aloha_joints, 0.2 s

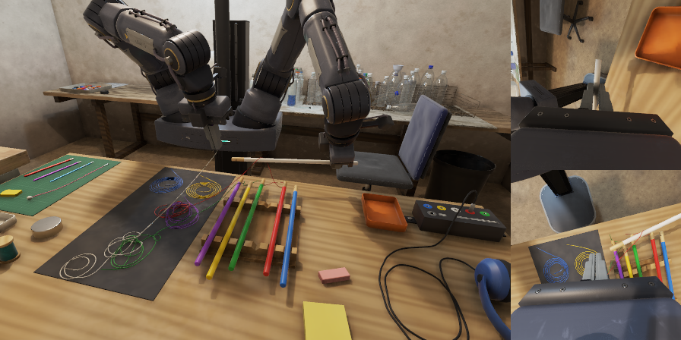R joints -15 65 38 67 -32 81 -112, 446 115 123, -30 12 -95, 21 98 6, 0. L joints 6 46 -23 76 -20 87 81, 401 415 84, -61 9 -79, 79 12 -60, 9. Torso joints 537. Camera 1067 322 368, -89 -15 -44, -18 98 2
[0.108, 0.797, -0.410, 1.326, -0.342, 1.526, 1.411, 0.08, -0.263, 1.127, 0.666, 1.163, -0.559, 1.420, -1.960, 0.00, 0.537]

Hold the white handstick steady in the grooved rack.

[0.108, 0.797, -0.410, 1.326, -0.343, 1.526, 1.409, 0.06, -0.291, 1.138, 0.678, 1.209, -0.583, 1.452, -2.036, 0.00, 0.537]
